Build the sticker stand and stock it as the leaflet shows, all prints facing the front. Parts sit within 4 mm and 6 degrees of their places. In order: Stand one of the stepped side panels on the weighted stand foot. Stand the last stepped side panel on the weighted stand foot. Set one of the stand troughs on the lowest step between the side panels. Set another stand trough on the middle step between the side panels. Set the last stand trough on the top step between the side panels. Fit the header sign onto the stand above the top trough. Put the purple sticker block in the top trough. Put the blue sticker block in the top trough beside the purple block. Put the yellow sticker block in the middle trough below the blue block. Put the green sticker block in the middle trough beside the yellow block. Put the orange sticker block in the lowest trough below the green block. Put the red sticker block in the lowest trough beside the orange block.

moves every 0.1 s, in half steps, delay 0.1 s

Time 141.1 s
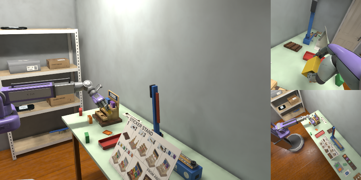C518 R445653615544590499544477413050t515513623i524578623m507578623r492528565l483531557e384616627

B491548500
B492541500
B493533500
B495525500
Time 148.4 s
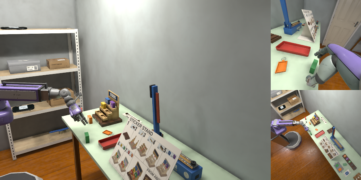C518 R411664576543589513536496407072t515504622i524591623m507591623r491531579l482532570e351622593

R495532441508502498500
R505532473
R505520491
hold
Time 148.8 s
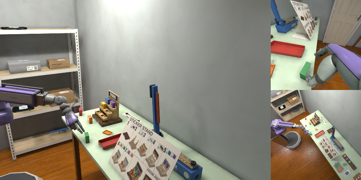C518 R411670565544588517535500407072t515504622i524591623m507591623r491531579l482532570e351626585

hold
hold
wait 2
R501500503
hold
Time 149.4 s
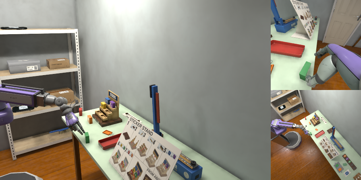C518 R411671565544588516535500406072t515504622i524591623m507591623r491531579l482532570e351626585

R499498502
hold
hold
R503512502
R511524504
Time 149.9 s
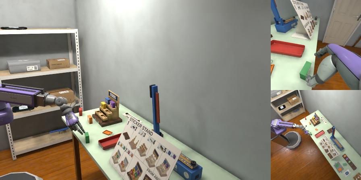C518 R411672566544588516535500406072t515504622i524591623m507591623r491531579l482532570e352627586

R518538506
R521544508t500501500i500498500m499499500
R519542507502502501500t500504500i500495500m499495500
R518534506i500494500
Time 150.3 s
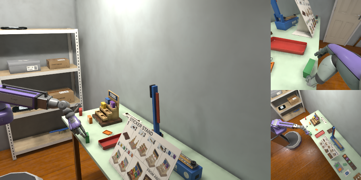C518 R415680567544588516535500406071t515505622i524590623m506591623r491531579l482532570e355632586

R513526505500500500500t500504500i500493500m500495500
R509518505i500493500m500495500
R503508502t499503500i500493500m500495500
Ri500494500m500495500
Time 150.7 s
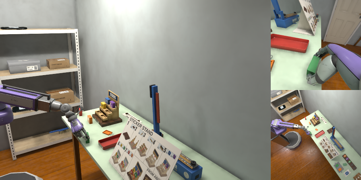C518 R418685568544588517535500406058t516509622i524581623m506584623r491531579l482532570e358637587

Rt500503500i500494500m500495500
Rt500499500i499500500m500495500
R500500500m500495500
Rt500501500i500499500m500499500
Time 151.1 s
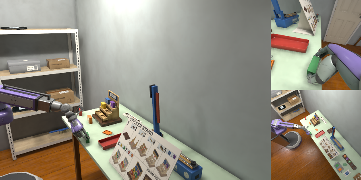C518 R418685568544588517535500406054t515510622i524579623m506579623r491531579l482532570e358638587

Rt500515499i500493500m500495499r500500497l501500499
Rt501527495i499488499m500490497r501499496l501499497
Rt502533492i498484498m500485496r501499496l502499496
Rr500499496l502499496
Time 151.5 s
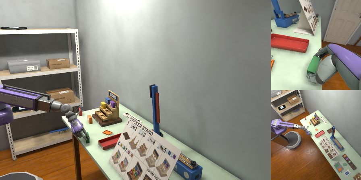C518 R418685568544588517535500406051t515512622i524578623m506578623r491531576l482531568e358638587

R500496500i499481497m500483495r500499496l502500496
R499480502t502531491r500499496l501499496
R502462508r500499496l501499496
R511448532500498500500i498482497m499483495r500499496l500499496
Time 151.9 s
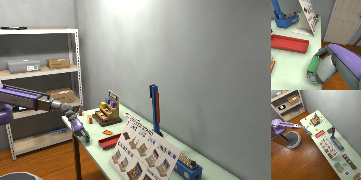C518 R418682568544588517535500406050t515513623i524578623m507578623r492529572l484530563e358637587

R522442557500496500500r500499496
R532444580500494500500r500499496
R535452593500492500500r500499496l500501498
R537460599501492498500
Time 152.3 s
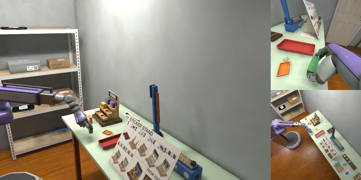C518 R423671582543588518538500407050t515513623i524578623m506578623r492528568l483530559e362627595

R537462599501494498500
R538466600501492498500r500500497l500501499
R538468600501492498500
R538472600501492498500
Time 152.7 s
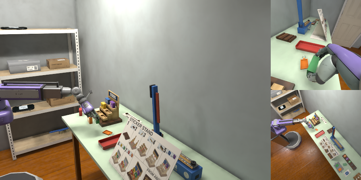C518 R431664603543588520542500409050t515513623i524578623m506578623r492528566l483531557e369621612

R538474600501492498500
R538476600503492499500
R538478600502492501500r500501498
R538482597500492500500
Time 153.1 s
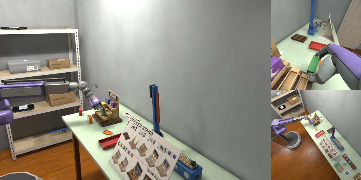C518 R439659625542588523547500412050t515513623i524578623m506578623r492528565l483531556e377617628

R536488589500494500500
R525502564500496500500
R513514536
R503512511
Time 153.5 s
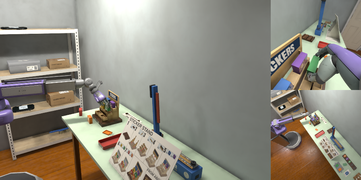C518 R446658641541588523550500414050t515513623i524578623m506578623r492529564l483531556e384615643

R499504502503498499500
hold
hold
hold
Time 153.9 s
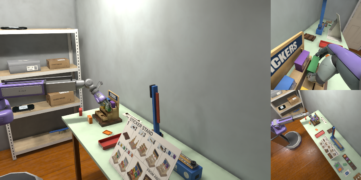C518 R446659642541588525551501414050t515513623i524578623m506578623r492529564l483531556e385617644

hold
R498496496
R499496495
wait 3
R498500499
R497506498497500501500
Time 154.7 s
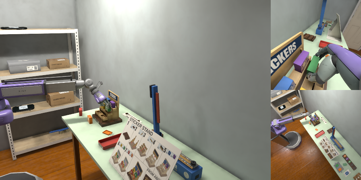C518 R446659642541588525551501414050t515513623i524578623m506578623r492529564l483531556e385617644

R497508498
R498510499
R498510499
R498510499
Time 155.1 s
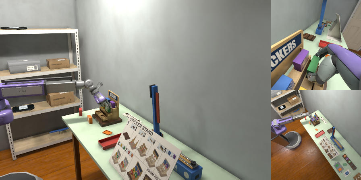C518 R446661642540588524551500414050t515513623i524578623m506578623r492529564l483531556e385618644

R498508499
R498508499
R498508499
R498508499
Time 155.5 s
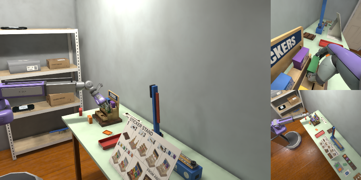C518 R446664642540588524551500414050t515513623i524578623m506578623r492529564l483531556e385621644

hold
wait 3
Rt501530492i498482498m499484496
Rt500515497i499492499m500492498
Rt500499500i501500500m501500500r500500501
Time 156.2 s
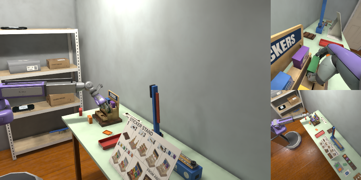C518 R446665642540588524551500414051t516513623i524579623m506579623r492529564l483531556e385621644

Ri501500500m500501500r500500501
Rt500499500i500501500r500500499
Rm500501500r500500499
Rt500499500i499501500m500501500r499500500
Rt500496500i500505500m500505500r500500502l500500502
Rt499493499i500508500m500508500r500501505l500500508
